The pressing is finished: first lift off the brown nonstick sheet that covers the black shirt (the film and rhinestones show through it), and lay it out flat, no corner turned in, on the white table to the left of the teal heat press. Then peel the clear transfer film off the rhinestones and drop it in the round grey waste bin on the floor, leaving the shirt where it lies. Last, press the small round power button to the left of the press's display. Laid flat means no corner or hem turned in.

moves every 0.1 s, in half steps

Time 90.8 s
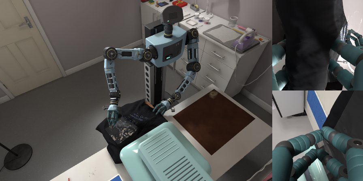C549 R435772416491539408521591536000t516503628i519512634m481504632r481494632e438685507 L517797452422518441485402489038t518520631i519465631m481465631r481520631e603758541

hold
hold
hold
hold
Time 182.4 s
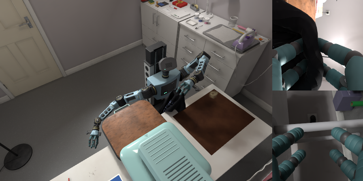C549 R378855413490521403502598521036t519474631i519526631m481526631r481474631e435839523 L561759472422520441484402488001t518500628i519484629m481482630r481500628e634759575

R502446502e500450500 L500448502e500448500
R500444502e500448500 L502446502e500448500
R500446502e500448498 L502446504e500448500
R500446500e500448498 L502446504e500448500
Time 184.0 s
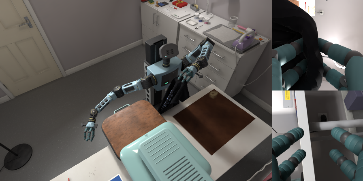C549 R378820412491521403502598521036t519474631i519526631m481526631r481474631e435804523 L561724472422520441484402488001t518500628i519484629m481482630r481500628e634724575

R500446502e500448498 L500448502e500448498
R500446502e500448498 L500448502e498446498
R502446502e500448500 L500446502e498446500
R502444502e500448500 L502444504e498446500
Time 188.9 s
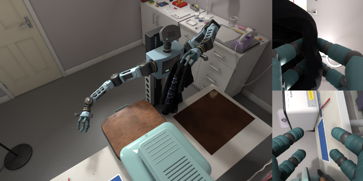C549 R378783413491521403502598521036t519474631i519526631m481526631r481474631e435767522 L561687472422520441484402488001t518500628i519484629m481482630r481500628e634686575

L480458520498502502500
L469436529498504502500e480488506
R500498502 L463422533498504502500e480488502
L461414531498504504500e478488497
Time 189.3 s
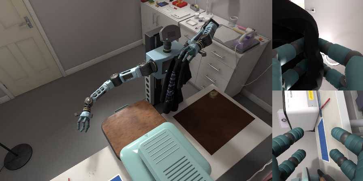C549 R378783412491521403502598521036t519474631i519526631m481526631r481474631e435767522 L557679475421519442485402489001t518500628i519484629m481482630r481500628e632684576

L461410527496506504500e474488491
L464408521496506504500e468490483
L466406517496506504500
L468408511498506504500
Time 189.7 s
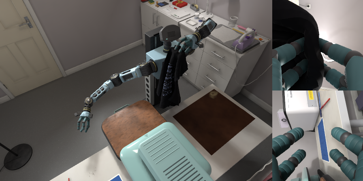C549 R378783412491521403502598521036t519474631i519526631m481526631r481474631e435767522 L551665478419517444486401491001t518500628i519484629m481482630r481500628e626682574

L470414509498506504500
L474424505498506504500
L480438506496504504500
L488458504
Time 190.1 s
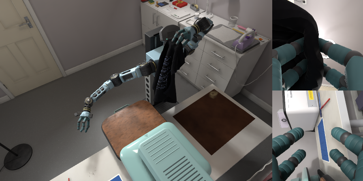C549 R378783412490521403502598521036t519474631i519526631m481526631r481474631e435767522 L546650479417515446487401492001t518500628i519484629m481482630r481500628e619681569

L494478504498502504500
hold
hold
hold
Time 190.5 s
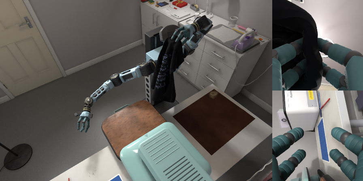C549 R378783412491521403502598521036t519474631i519526631m481526631r481474631e435767522 L545648479416514447488401493001t518500628i519484629m481482630r481500628e617681568

hold
hold
L504500504
hold
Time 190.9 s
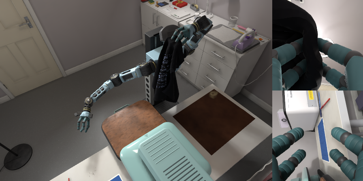C549 R378783412491521403502598521036t519474631i519526631m481526631r481474631e435767522 L545648479416514447488401493001t518500628i519484629m481482630r481500628e618681568

hold
hold
hold
hold
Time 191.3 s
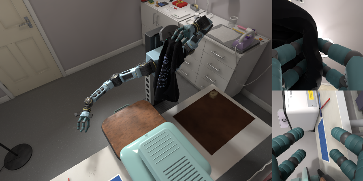C549 R378783412491521403502598521036t519474631i519526631m481526631r481474631e435767522 L545648480416514447488401493001t518500628i519484629m481482630r481500628e618681568

hold
hold
R502494502 L502496502
R502486502e500490500 L502488502e494486500
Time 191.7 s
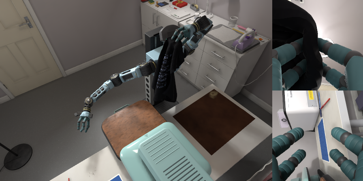C549 R378783412491521403502598521036t519474631i519526631m481526631r481474631e435766522 L545648479416514447488401493001t518500628i519484629m481482630r481500628e618681568

R502474502e500476498 L502474502e494472500
R502460502e500462498 L502460504e496456502
R502446504e500450500 L502446504e494450498
R502432504e498442502 L502434504e490446494
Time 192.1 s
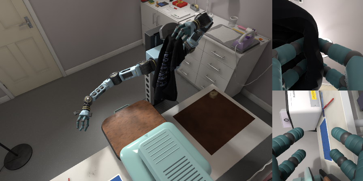C549 R378777412491521403502598521036t519474631i519526631m481526631r481474631e435761522 L545642479416513447488401493001t518500628i519484629m481482630r481500628e617675568

R500434502e498442500 L500436504e492446494
R500438502e500444498 L500440504e494446496
R500444502e500446498 L502446504e498446498
R502444502e500448498 L502446504e498446498
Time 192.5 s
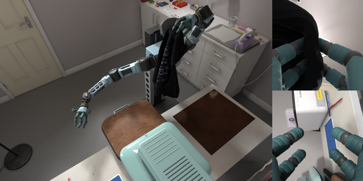C549 R378768412490521403502598521036t519474631i519526631m481526631r481474631e435751523 L545633479416514447488401493001t518500628i519484629m481482630r481500628e616666568

R502444502e500448498 L502444504e498448498
R502448502e500450498 L502448504e498448498
R502448502e500450498 L502448502e498448498
R502448502e500450498 L502450502e500448498
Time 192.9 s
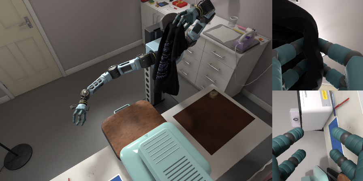C549 R378758412491521403502598521036t519474631i519526631m481526631r481474631e435742523 L545623479416514447488401493001t518500628i519484629m481482630r481500628e616657568

R502446502e500450498 L502446504e498448498
R502446504e500450498 L502448504e498448498
R500448504e500450498 L502448504e498448498
R500448502e500450498 L502450504e498448498
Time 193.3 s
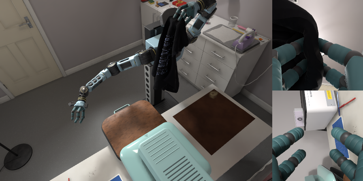C549 R378750412491521403502598521036t519474631i519526631m481526631r481474631e435734523 L545615479416514447488401493001t518500628i519484629m481482630r481500628e616648568

R502454502e502454496 L502454504e502450500
R502464502e504462494 L502466504e506454502
L502480504e504470502
Le502486500
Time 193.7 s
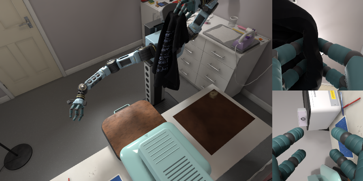C549 R378743412491521403502598521036t519474631i519526631m481526631r481474631e435727522 L545608479416513447488401493001t518500628i519484629m481482630r481500628e617641569

hold
hold
hold
hold
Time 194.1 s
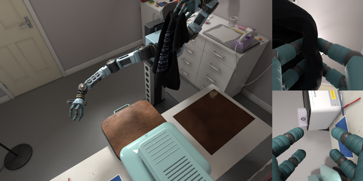C549 R378743412491521403502598521036t519474631i519526631m481526631r481474631e435727522 L545608479416514447488401493001t518500628i519484629m481482630r481500628e618641569

hold
hold
R502496502
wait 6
R524494497498490490500t500496500i500504500m500505500r500495500
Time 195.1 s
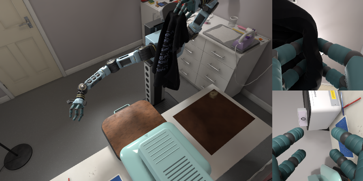C549 R378743412491521403502598521036t519474631i519526631m481526631r481474631e435727522 L545608479416514447488401493001t518500628i519484629m481482630r481500628e618641569

R548490491498480480500t500484500i500516500m500516500r500483500
R568488486499472472500t500477500i500523500m500523500r500477500
R576486486499470470500
R580486484499468470500
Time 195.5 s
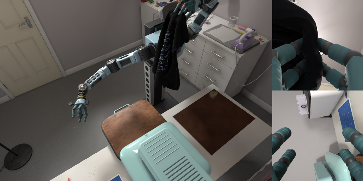C549 R386742410503521402510597521070t519456632i519542632m481542632r481458632e435726521 L545608479416514447488401493001t518500628i519484629m481482630r481500628e618640569

R582486484501466468500
R582486484503466468500
R584488486505466468500
R586486486505466470500
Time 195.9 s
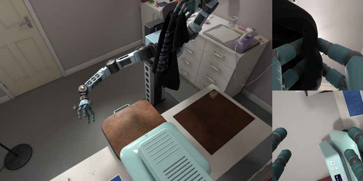C549 R402740407528519406525593526083t519450631i519549631m481549631r481451631e435725518 L545608479416514447488401493001t518500628i519484629m481482630r481500628e618640569

R586486488507466470500
R586486492509464470500
R588486494509464470500
R588488496511466472500
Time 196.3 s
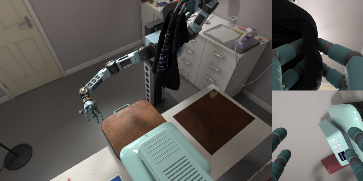C549 R415738405546516413534587535083t519450631i519549631m481550631r481451631e435724514 L545608479416514447488401493001t518500628i519484629m481482630r481500628e618640569

R590488498511466472500
R590488502513464474500
R590488506513464474500
R590490512513464474500
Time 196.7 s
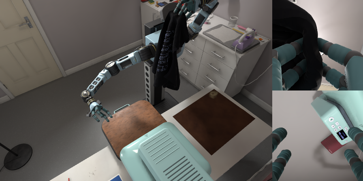C549 R430736405565513425539579547083t519450631i519549631m481550631r481451631e436723510 L545608479416514447488401493001t518500628i519484629m481482630r481500628e618640569

R590490518513464476500e507506478
R589492524515464476500
R589490528517462478500
R587492534520462480500
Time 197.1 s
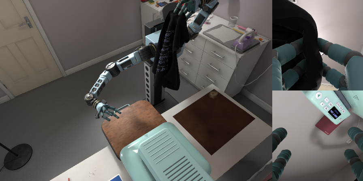C549 R448735408582507443538567564083t519450631i519549631m481550631r481451631e437724508 L545608479416514447488401493001t518500628i519484629m481482630r481500628e618640569

R587494540522462485500
R583494544524464487500
R583494548526464489500
R579494552526464491500
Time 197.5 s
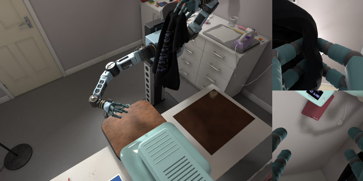C549 R461734414592506460530556577083t519450631i519549631m481550631r481451631e437723508 L545608479416514447488401493001t518500628i519484629m481482630r481500628e618640569

R577496554528466493500e498496502
R575498556530466495500e498496502
R573498556530466497500e498494500
R571496558530466501500e498490500
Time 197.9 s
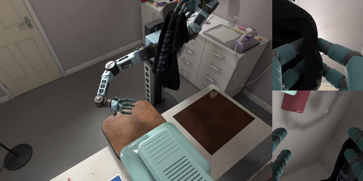C549 R475734424598507483513539591083t519450631i519549631m481550631r481451631e436722509 L545608479416514447488401493001t518500628i519484629m481482630r481500628e618640569

R569496558530466501500
R567496560532466503500
R567498560532466505500
R565498560532466505500
